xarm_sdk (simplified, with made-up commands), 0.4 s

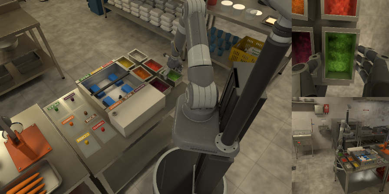R 240 -550 881, 11 -9 -99, -57 -82 1, 98, tips 0 -65 176, 30 59 178, 0 57 178, -30 53 178. Base. Camera 144 606 1929, 18 -64 -75, -98 -21 -5
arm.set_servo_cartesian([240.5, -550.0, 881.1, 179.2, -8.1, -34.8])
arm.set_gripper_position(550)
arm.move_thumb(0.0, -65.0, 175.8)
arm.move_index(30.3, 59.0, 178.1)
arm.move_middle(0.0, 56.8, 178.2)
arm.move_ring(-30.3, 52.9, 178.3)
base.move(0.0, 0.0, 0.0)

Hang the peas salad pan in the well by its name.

arm.set_servo_cartesian([296.2, -527.5, 963.8, 179.2, -8.0, -34.7])
arm.set_gripper_position(466)
arm.move_thumb(0.0, -47.7, 176.5)
arm.move_index(30.3, 49.9, 178.1)
arm.move_middle(0.0, 47.2, 178.2)
arm.move_ring(-30.3, 44.4, 178.1)
